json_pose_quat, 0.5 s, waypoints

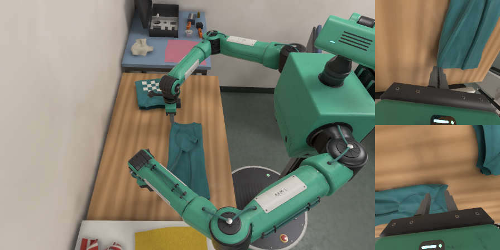R 584 -183 79, -7 0 -100, 0 -100 0, 36. L 617 191 60, -31 1 -95, -95 0 31, 2. Base. Camera 570 647 999, -5 -65 -76, -100 2 5
{"right": {"position": [0.584, -0.183, 0.079], "rotation": [0.001, -0.999, 0.000, 0.034], "gripper": 0.036}, "left": {"position": [0.617, 0.191, 0.060], "rotation": [0.108, 0.697, -0.700, -0.112], "gripper": 0.002}, "base": [0.000, 0.000, 0.000]}

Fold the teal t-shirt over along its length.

{"right": {"position": [0.584, -0.183, 0.080]}, "left": {"position": [0.600, 0.194, 0.057], "rotation": [-0.007, 0.705, -0.710, 0.006], "gripper": 0.000}}
